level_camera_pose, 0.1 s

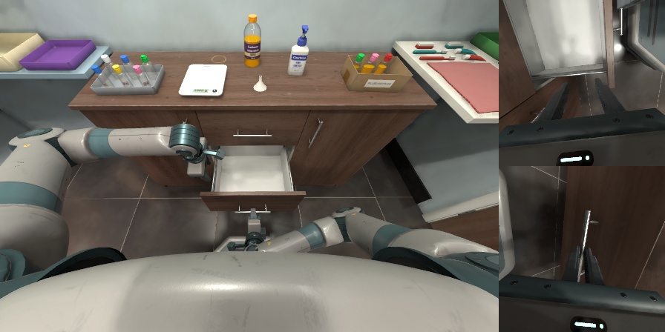R 18 783 225, 0 64 77, 0 -77 64, 12. L -169 592 343, 0 98 21, 0 21 -98, 60. Base. Head 0 58. Camera 1212, 0 85 53, 100 0 0
R505696306500564577500423564012 L458648336500598521500521402060 B500500500 E500500

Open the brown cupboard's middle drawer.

R504695302499565576499424565006 E501500
